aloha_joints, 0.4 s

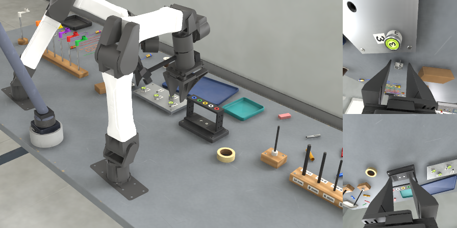R joints 10 -3 97 76 92 10, 308 -255 162, 16 0 -99, 1 100 0, 42. L joints 31 32 87 65 113 106, 414 116 15, 14 36 -92, -96 28 -4, 42. Camera -579 -1245 885, 57 65 -51, 76 -65 3
[0.546, 0.560, 1.515, 1.137, 1.967, 1.856, 0.56, 0.166, -0.051, 1.696, 1.333, 1.598, 0.173, 0.56]

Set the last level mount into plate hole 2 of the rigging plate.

[0.360, 0.560, 1.511, 1.122, 1.616, 1.639, 0.56, 0.166, -0.051, 1.696, 1.333, 1.598, 0.173, 0.56]
